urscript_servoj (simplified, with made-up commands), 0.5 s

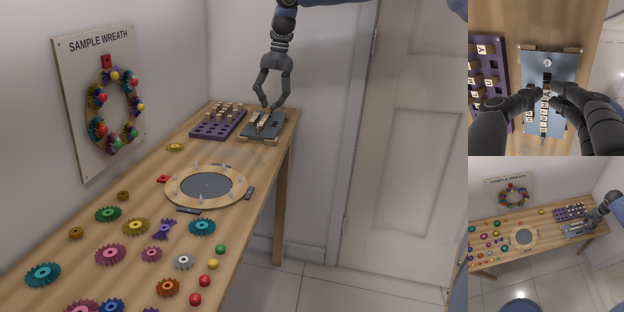R joints 121 58 -126 89 -74 21 -77, 801 -532 78, 6 14 -99, -95 -29 -10, 8, tips 0 -16 176, 15 14 178, -15 15 178. Torso joints 509. Base. Camera 218 540 478, 51 -74 -45, -83 -57 0
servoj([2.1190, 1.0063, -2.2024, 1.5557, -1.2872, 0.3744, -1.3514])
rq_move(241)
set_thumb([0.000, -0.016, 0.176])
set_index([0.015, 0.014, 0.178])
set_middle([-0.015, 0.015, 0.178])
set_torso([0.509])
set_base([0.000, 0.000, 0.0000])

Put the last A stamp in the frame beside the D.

servoj([2.1080, 1.0085, -2.2046, 1.5580, -1.2712, 0.3739, -1.3983])
rq_move(255)
set_thumb([0.000, -0.011, 0.174])
set_index([0.015, 0.011, 0.177])
set_middle([-0.015, 0.010, 0.176])
set_base([0.000, 0.000, 0.0007])
